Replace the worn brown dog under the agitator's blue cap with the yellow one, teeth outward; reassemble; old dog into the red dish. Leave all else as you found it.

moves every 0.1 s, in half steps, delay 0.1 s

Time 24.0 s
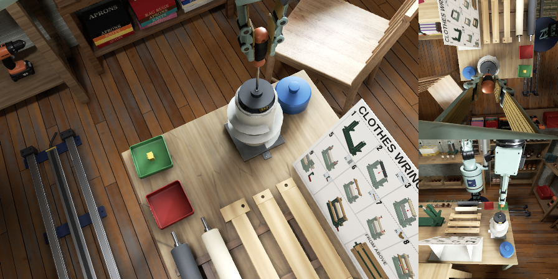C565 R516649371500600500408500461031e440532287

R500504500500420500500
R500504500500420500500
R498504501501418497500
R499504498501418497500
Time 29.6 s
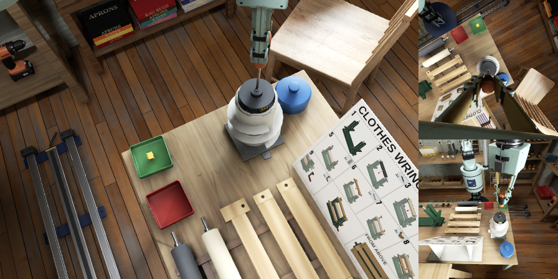C565 R516649370500600500511500599031e441532286

R500506500500418500500
R501506502500418500500
R501506502500416500500
R501506502500416500500
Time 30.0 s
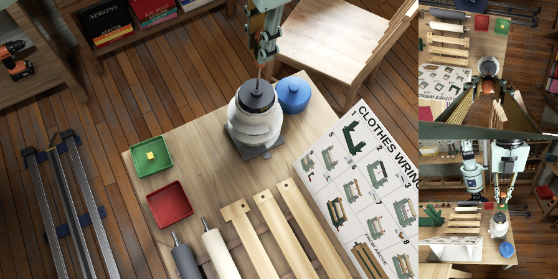C565 R516649371500600500452500588031e440532286

R498506501502418499500
R498506501502418499500
R498506501500418500500
R501506502500418500500
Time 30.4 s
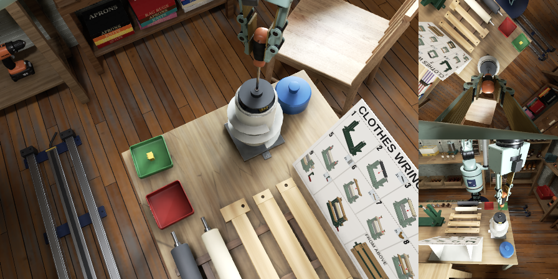C565 R516649371500600500407500536031e440532286

R500506500500418500500
R500506500500416500500
R498506501500418500500
R498506501499418498500
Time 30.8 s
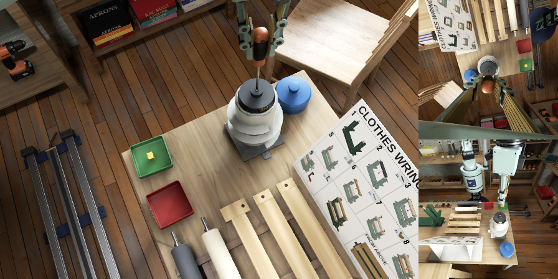C565 R516649371500600500401500483031e440532286

R498506501500418500500
R500506500500416500500
R500506500500416500500
R499506498502418499500
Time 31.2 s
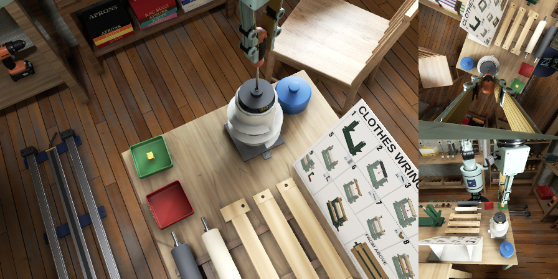C565 R515649371500600500435500424031e440532286

R500506500500418500500
R500506500500418500500
R500506500500418500500
R499506498502416499500
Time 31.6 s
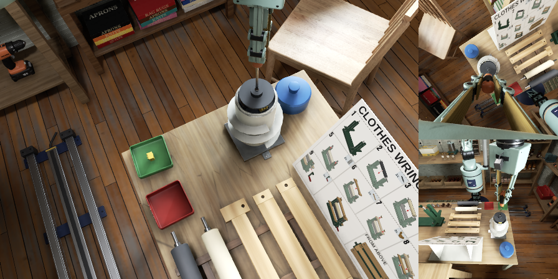C565 R515649371500600500490500400031e440532286

R500506500500416500500
R500506500500418500500
R500506500500434500500
R500506500502466499500
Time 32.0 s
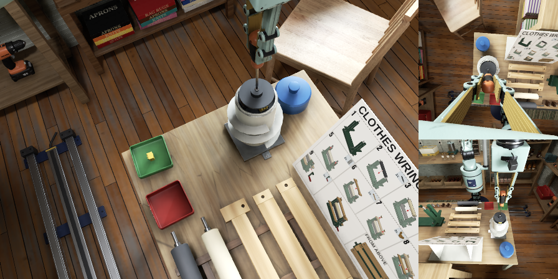C565 R515649371500600499549500413031e440531286

hold
hold
R500500500
R500492500502504499500
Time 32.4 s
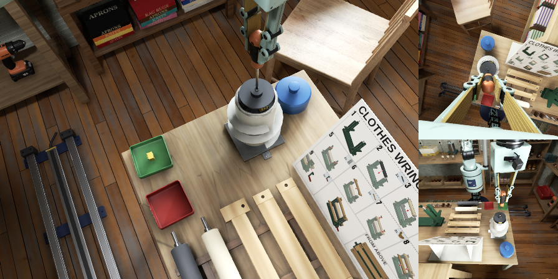C565 R515649370500600500556500417031e440531286

R500492500500532500500
R498494501500564500500
R501500502500578500500
R501498502500580500500
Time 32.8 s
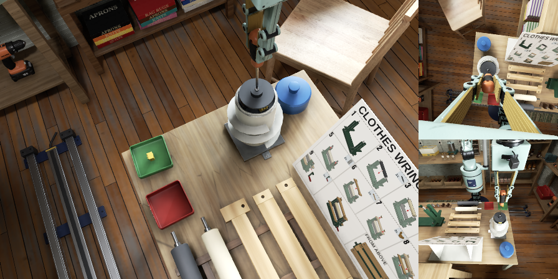C565 R515648371500600500526500404031e440531286

R501500502500580500500
R500500500500580500500
R501500502500580500500
R501498502500580500500
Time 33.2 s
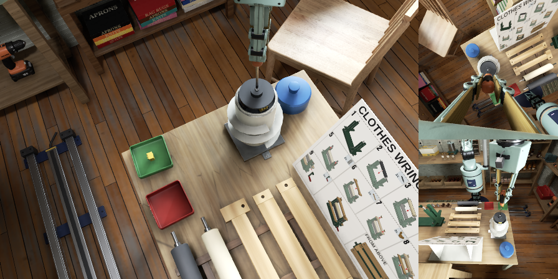C565 R515648371500600500466500406031e440531286

R501500502500580500500
R500500500500580500500
R500500500500580500500
R502498499500580500500
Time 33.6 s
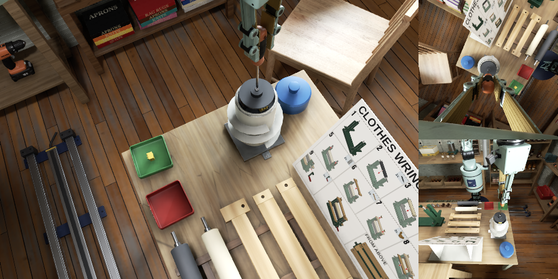C565 R515648371500600500423500437031e440531286

R503500501500580500500
R503500501500580500500
R500500500500580500500
R499500498500580500500
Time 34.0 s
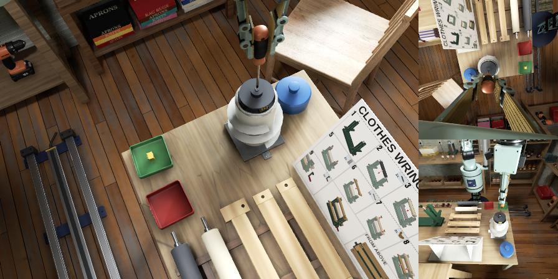C565 R516648371500600500400500501031e440531286

R502500499500580500500
R502500499500582500500
R502500499500582500500
R500500500500580500500
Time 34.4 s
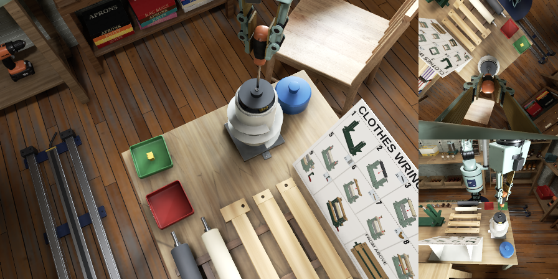C565 R516648371500600500415500552031e440531286

R500500500500580500500
R499498498500580500500
R499498498500580500500
R499500498500580500500
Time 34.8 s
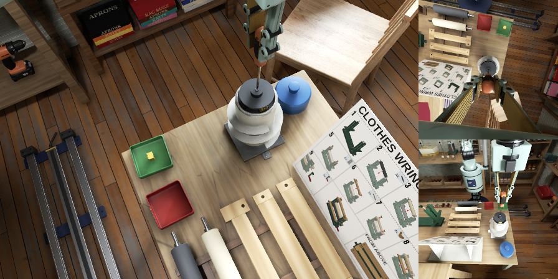C565 R516648371500600500468500595031e440531286

R502500499500580500500
R502500499500580500500
R499500498500580500500
R497500499500580500500
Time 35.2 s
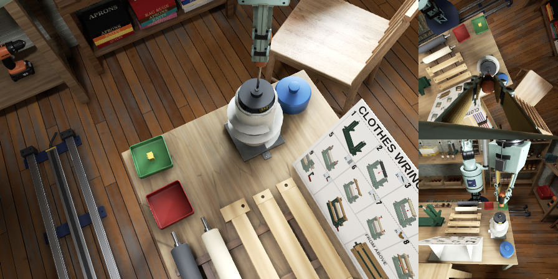C565 R516648370500600500521500598031e440531286

R497498499500580500500
R500498500500580500500
R500502500500570500500
R500510500500540500500
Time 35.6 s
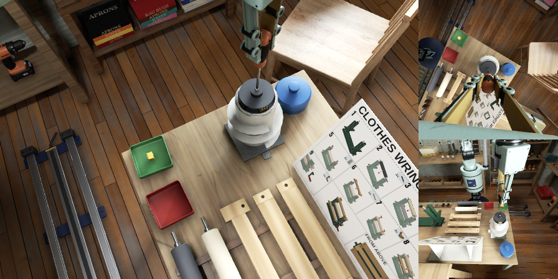C565 R516648370500600500578500563031e440531286

R500514500502502499500
R500508500502460499500
R500506500500430500500
R501506502500420500500
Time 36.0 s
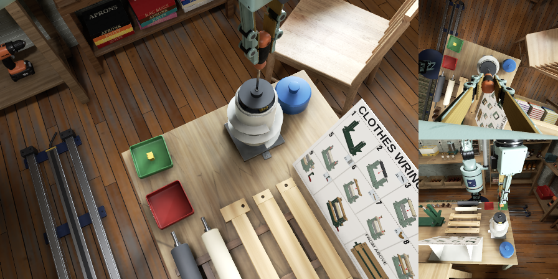C565 R516649370500600500572500570031e440531286

R501506502500418500500
R500506500502418499500
R501506502500418500500
R501506502500416500500
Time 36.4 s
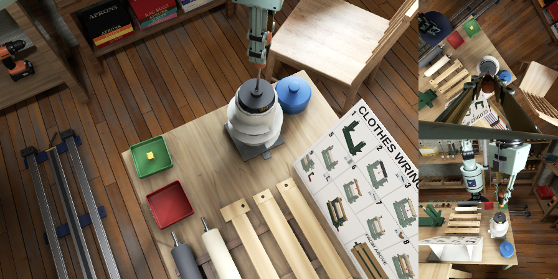C565 R516649370500600500519500598031e440532286

R501506502500416500500
R500506500502418499500
R500506500502418499500
R501506502500418500500
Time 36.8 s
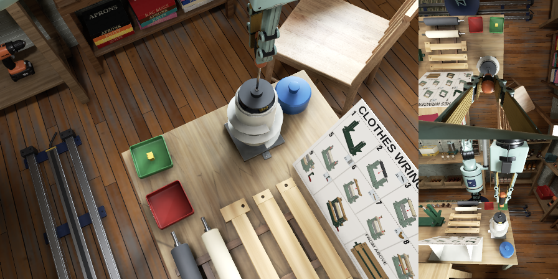C565 R516649370500600500459500591031e440532286

R499506503499416498500
R499506503499416498500
R498506501502418499500
R501506502500418500500
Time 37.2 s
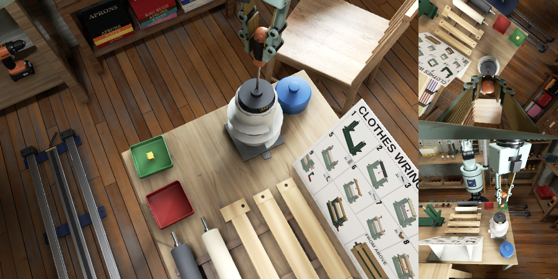C565 R516649371500600500413500550031e440532286

R500506500500418500500
R498506501500416500500
R498506501500416500500
R498506501500418500500
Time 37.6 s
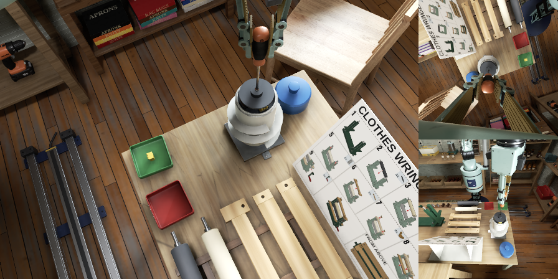C565 R516649371500600500400500491031e440532286

R498506501500418500500
R499506498500416500500
R499506498502416499500
R500506500500418500500
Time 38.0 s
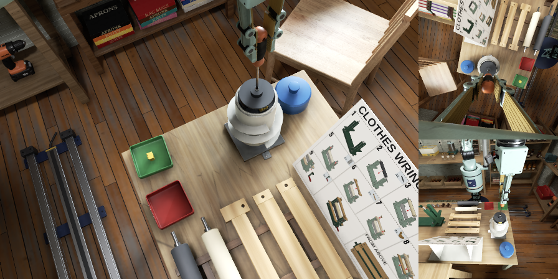C565 R515649371500600500419500441031e440532286

R500506500499418498500
R498506501499418498500
R499506498502418499500
R502506499500418500500
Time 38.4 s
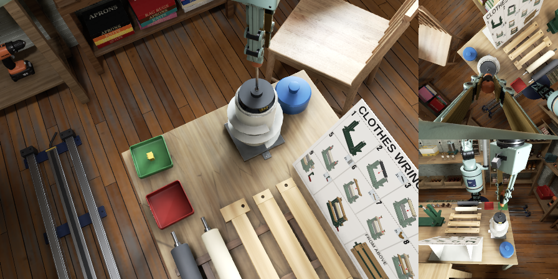C565 R515649371500600500475500403031e440531286

R502506499500416500500
R500506500501416497500
R499506498501418497500
R500506500502434499500
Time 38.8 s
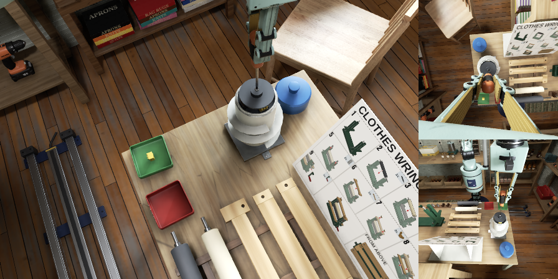C565 R515649370500600500536500407031e440531286

R500506500500464500500
hold
hold
hold
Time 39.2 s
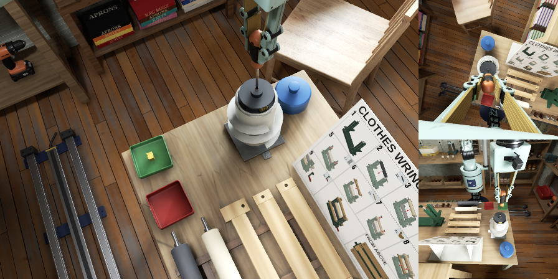C565 R515649370500600500556500417031e440531286

R500500500
R500492500500504500500
R500492500500534500500
R501494502500566500500
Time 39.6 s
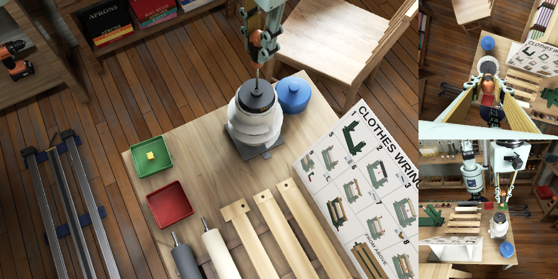C565 R515649370500600500555500417031e440531286

R501500502500578500500
R498500501500580500500
R498500501500580500500
R501498502500580500500
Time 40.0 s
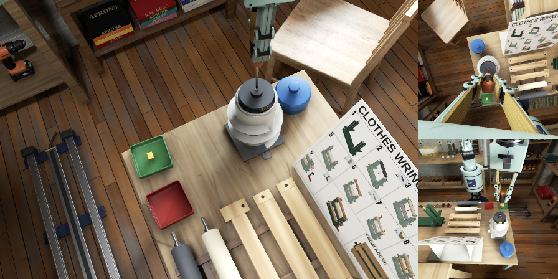C565 R515648371500600500503500400031e440531286

R501498502500580500500
R501500502500580500500
R501500502500580500500
R502500499500580500500
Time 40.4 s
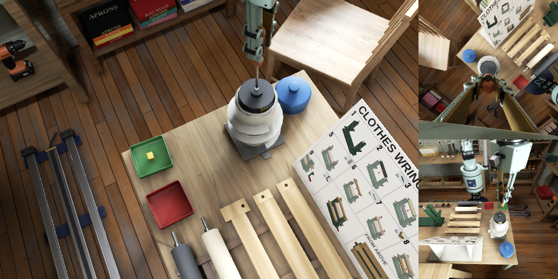C565 R515648371500600500445500416031e440531286

R502500499500580500500
R500500500500580500500
R501500502500580500500
R500498500500580500500
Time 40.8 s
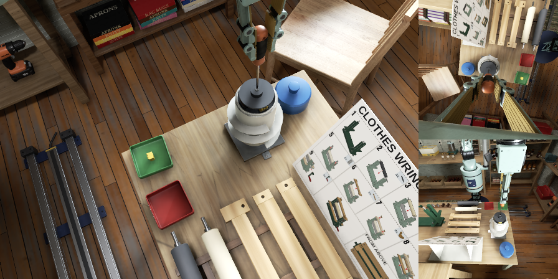C565 R515648371500600500405500470031e440531286

R502500499500580500500
R502500499500580500500
R502500499500580500500
R500498500500580500500
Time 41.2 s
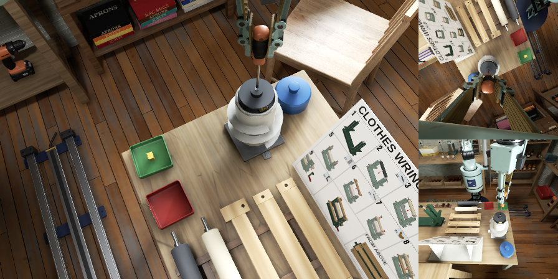C565 R516648371500600500405500531031e440531286

R500500500500582500500
R500500500500580500500
R502500499500580500500
R501498497500580500500
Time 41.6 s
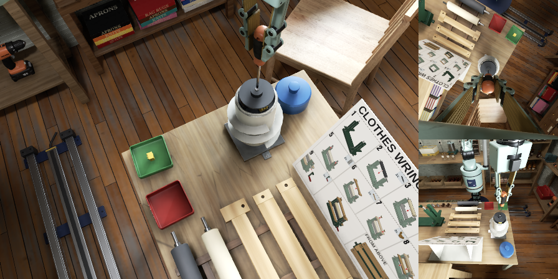C565 R516648371500600500440500580031e440531286

R499500498500580500500
R499500498500582500500
R500500500500580500500
R500500500500580500500
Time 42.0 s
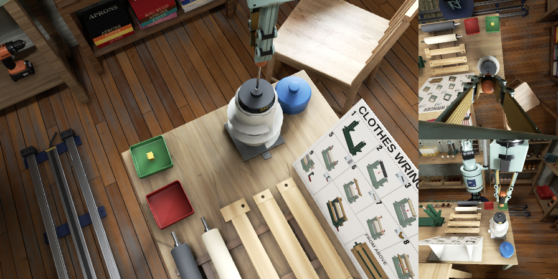C565 R516648370500600500498500600031e440531286

R499500498500580500500
R499500498500580500500
R499498498502580499500
R500498500500582500500
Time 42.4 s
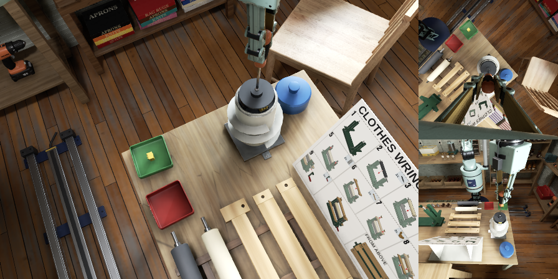C565 R516648370500600500549500587031e440531286

R499502498500570500500
R500510500500538500500
R498512501500502500500
R500508500500460500500
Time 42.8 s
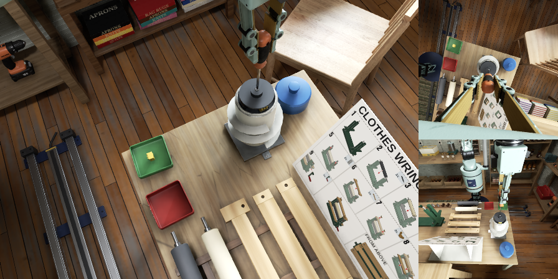C565 R516649370500600500584500554031e440531286

R501506502500430500500
R501506502500420500500
R501506502500418500500
R500506500500418500500
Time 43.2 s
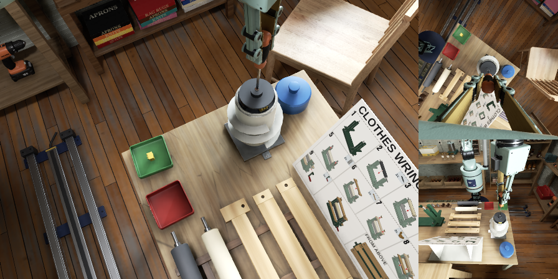C565 R516649370500600500548500588031e440531286

R500506500500418500500
R501506502500418500500
R501506502500416500500
R501506502500416500500
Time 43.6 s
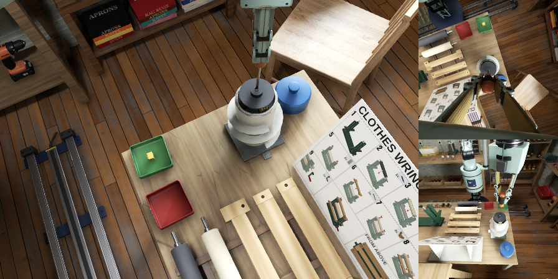C565 R516649370500600500496500600031e440531286

R500506500500418500500
R498506501500418500500
R498506501500418500500
R498506501500418500500
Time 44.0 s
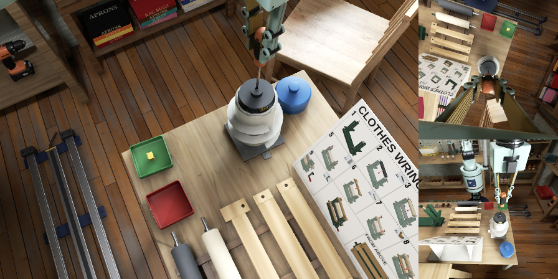C565 R516649371500600500433500574031e440531286

R501506502500416500500
R501506502500416500500
R498506501500418500500
R498506501500418500500
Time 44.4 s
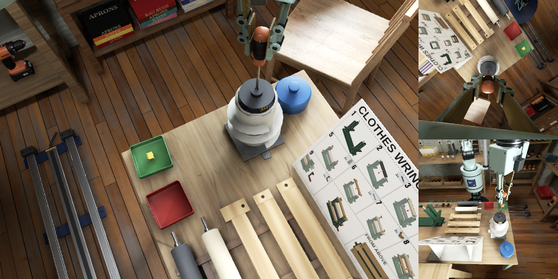C565 R516649371499600500402500521031e440532286

R498506501500418500500
R500506500500418500500
R500506500500418500500
R500506500500418500500
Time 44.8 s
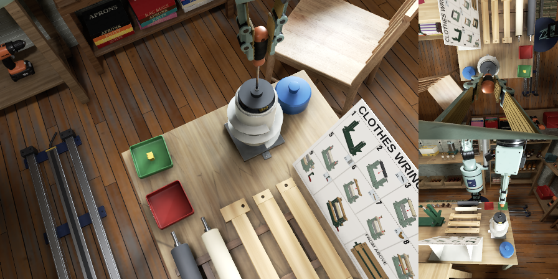C565 R515649371500600500408500461031e440532286

R498506501500416500500
R497506499502416499500
R497506499502418499500
R500506500500418500500
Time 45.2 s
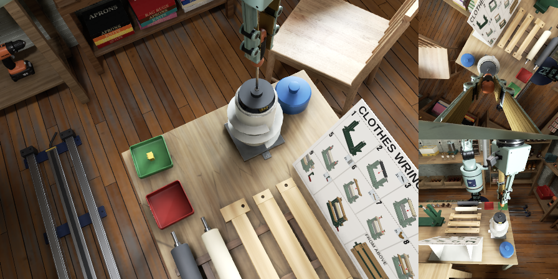C565 R515649371500600500441500419031e440531286

R500506500500416500500
R500506500500418500500
R500506500500418500500
R500506500500416500500
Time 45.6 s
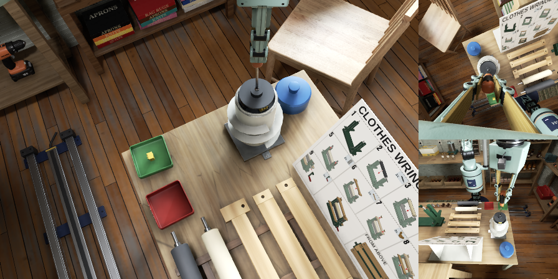C565 R515649371500600500506500400031e440531286

R499506498502418499500
R499506498502434499500
R500506500500464500500
hold
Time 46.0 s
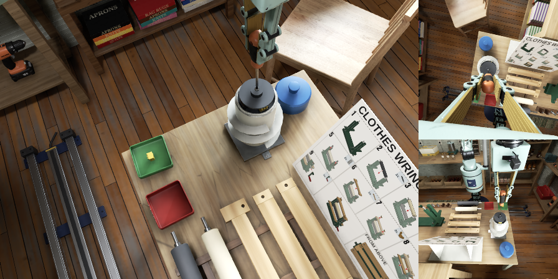C565 R515649370500600500555500416031e440531286

hold
hold
R501498502
R501492502500506500500
